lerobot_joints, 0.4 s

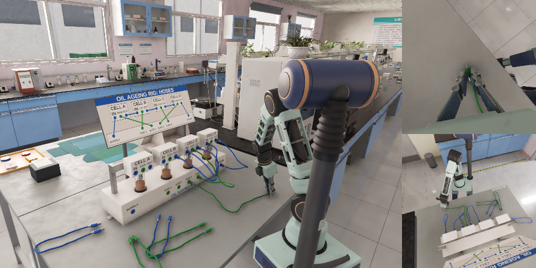R joints -27 20 -44 129 -7 33 85, 377 -160 23, -2 -31 -95, -100 6 0, 13. Torso joints 272. Base. Camera -441 663 727, 83 -43 -34, -45 -89 2
{"j1.pos": -27.0, "j2.pos": 20.4, "j3.pos": -43.7, "j4.pos": 129.0, "j5.pos": -6.7, "j6.pos": 32.5, "j7.pos": 84.9, "grip.pos": 9, "t1.pos": 271.7, "forward.pos": 0.0, "left.pos": 0.0, "turn_left.pos": 0.0}

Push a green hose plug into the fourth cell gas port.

{"j1.pos": -29.4, "j2.pos": 17.6, "j3.pos": -45.5, "j4.pos": 127.8, "j5.pos": -8.7, "j6.pos": 36.6, "j7.pos": 86.2, "grip.pos": 0, "t1.pos": 271.7, "forward.pos": 0.1, "left.pos": 0.0, "turn_left.pos": 0.0}
